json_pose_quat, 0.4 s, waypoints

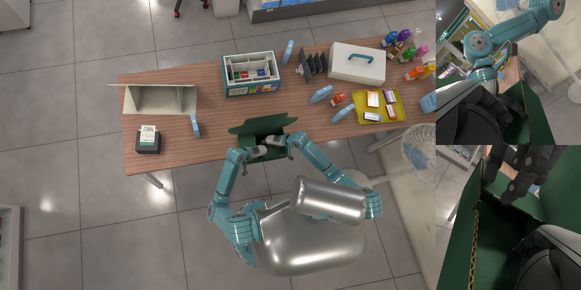R 461 -39 796, 1 1 -100, 56 83 2, 49, tips 15 1 124, 15 86 125, 6 44 72. L 402 38 878, 6 -23 -97, -23 94 -24, 22, tips 16 -22 124, 16 -75 126, 6 -44 74. Base. Camera 71 331 2278, 29 -6 -96, -19 -98 0
{"right": {"position": [0.461, -0.039, 0.796], "rotation": [0.004, 0.291, 0.957, 0.007], "gripper": 0.049, "thumb": [0.015, 0.001, 0.124], "index": [0.015, 0.086, 0.125], "middle": [0.006, 0.044, 0.072]}, "left": {"position": [0.402, 0.038, 0.878], "rotation": [0.016, -0.120, 0.985, -0.121], "gripper": 0.022, "thumb": [0.016, -0.022, 0.124], "index": [0.016, -0.075, 0.126], "middle": [0.006, -0.044, 0.074]}, "base": [0.000, 0.000, 0.000]}

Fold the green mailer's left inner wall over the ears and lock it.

{"right": {"position": [0.459, -0.043, 0.777], "rotation": [-0.001, 0.292, 0.956, -0.001], "gripper": 0.045, "thumb": [0.015, 0.005, 0.125], "index": [0.015, 0.088, 0.126]}, "left": {"position": [0.404, 0.041, 0.880], "rotation": [0.015, -0.121, 0.985, -0.122], "gripper": 0.020, "thumb": [0.015, -0.023, 0.124], "index": [0.016, -0.071, 0.126]}}
